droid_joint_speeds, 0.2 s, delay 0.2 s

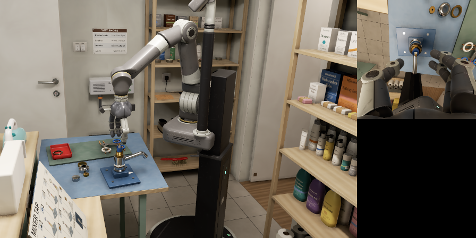R joints -88 10 -27 117 -13 63 84, 260 391 218, 2 -1 -100, 75 -67 2, 63, tips 0 -44 176, 30 42 178, 0 42 178, -30 124 157. Torso joints 773. Base. Camera -563 1661 834, 37 -87 -33, -91 -40 5

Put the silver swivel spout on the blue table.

[-0.10, 0.38, -0.15, 0.19, 0.51, -0.60, -0.10, 0.58, 0.000, 0.000, 0.000, 0.000, 0.000, 0.000, 0.000, 0.000, 0.000, 0.000, 0.000, 0.000, 0.002, 0.000, 0.000, 0.00]
